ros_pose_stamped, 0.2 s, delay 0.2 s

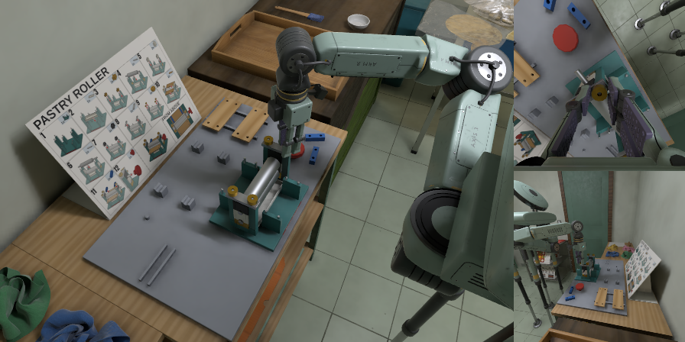R 577 -162 175, 0 0 -100, -82 57 0, 26. Camera 345 428 845, 30 -56 -77, -88 -47 0
pose: {position: {x: 0.5769, y: -0.1616, z: 0.1746}, orientation: {x: -0.462, y: 0.887, z: 0.000, w: 0.002}}
gripper: {position: 0.0257}

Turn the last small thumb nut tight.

pose: {position: {x: 0.5766, y: -0.1617, z: 0.1748}, orientation: {x: -0.643, y: 0.766, z: -0.001, w: 0.002}}
gripper: {position: 0.0364}
